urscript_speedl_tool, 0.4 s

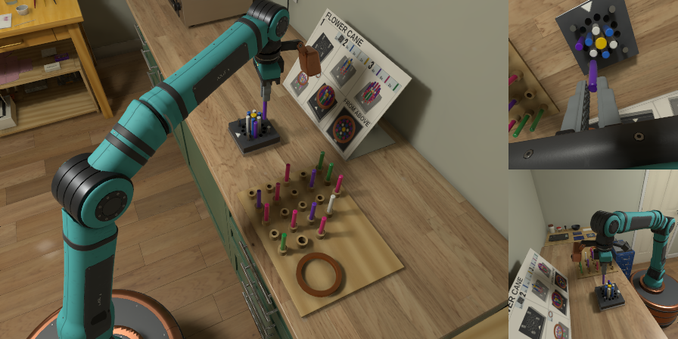R 31 673 837, 0 100 0, -24 0 97, 11. Camera 861, 0 77 64, 100 0 0

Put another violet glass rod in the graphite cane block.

speedl(in_tool([0.000, 0.000, 0.110, 0.00, 0.00, 0.00]), a=5)
rq_move(255)
